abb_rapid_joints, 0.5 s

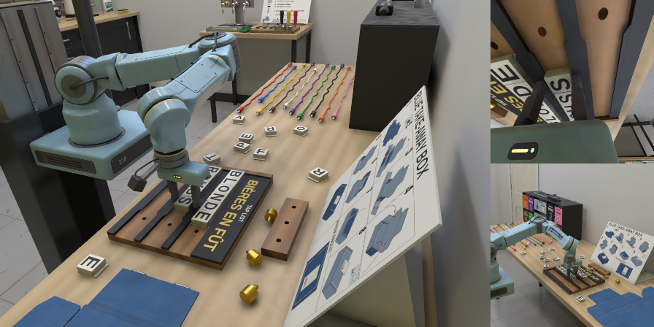R joints -21 81 -86 113 53 99 149, 479 -215 38, 0 -1 -100, -100 1 0, 42. Torso joints 511. Base. Camera 868 -736 473, -34 80 -49, 93 38 -4
MoveAbsJ [-21.2,80.5,-85.9,113.1,52.7,98.8,148.9], vmax, fine, tool0;
g_MoveTo 41.8;
Set_torso [511.3];
Set_base [0.0,0.0,0.0];

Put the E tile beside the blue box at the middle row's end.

MoveAbsJ [-12.8,77.1,-86.3,110.9,49.4,98.2,142.9], vmax, fine, tool0;
